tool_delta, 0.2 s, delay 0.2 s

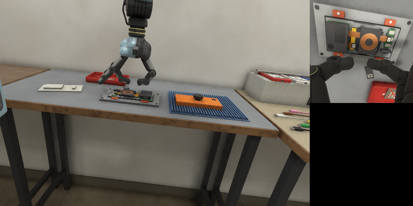R -65 207 693, -2 100 -1, -100 -2 -4, 25, tips 0 -27 156, 30 119 162, 0 21 158, -30 121 160. Camera 254, 4 37 93, 100 -10 0

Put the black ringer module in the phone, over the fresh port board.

R433529515503500471499t500502500i500505496m500500502r500504497
